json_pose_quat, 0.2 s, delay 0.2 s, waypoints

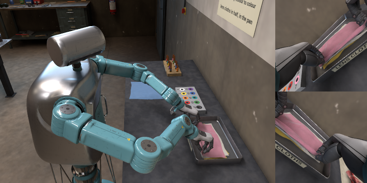R 634 -106 43, 12 0 -99, 99 0 12, 0, tips 15 35 124, 22 48 125, 5 47 124. L 616 85 43, 11 0 -99, -99 -1 -11, 0, tips 17 -53 122, 21 -68 124, 4 -62 125. Base. Camera 315 -850 846, 1 85 -52, 100 -2 -3
{"right": {"position": [0.634, -0.106, 0.043], "rotation": [0.043, 0.705, 0.706, 0.042], "gripper": 0.000, "thumb": [0.015, 0.035, 0.124], "index": [0.022, 0.048, 0.125], "middle": [0.005, 0.047, 0.124]}, "left": {"position": [0.616, 0.085, 0.043], "rotation": [0.037, -0.708, 0.704, -0.038], "gripper": 0.000, "thumb": [0.017, -0.053, 0.122], "index": [0.021, -0.068, 0.124], "middle": [0.004, -0.062, 0.125]}, "base": [0.000, 0.000, 0.000]}

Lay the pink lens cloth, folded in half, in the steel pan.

{"right": {"position": [0.624, -0.105, 0.040], "rotation": [0.050, 0.705, 0.706, 0.049], "gripper": 0.001, "thumb": [0.016, 0.043, 0.121], "index": [0.020, 0.042, 0.123], "middle": [0.005, 0.046, 0.123]}, "left": {"position": [0.610, 0.085, 0.043], "rotation": [0.039, -0.707, 0.705, -0.036], "thumb": [0.016, -0.056, 0.120], "index": [0.021, -0.067, 0.124], "middle": [0.004, -0.060, 0.124]}}
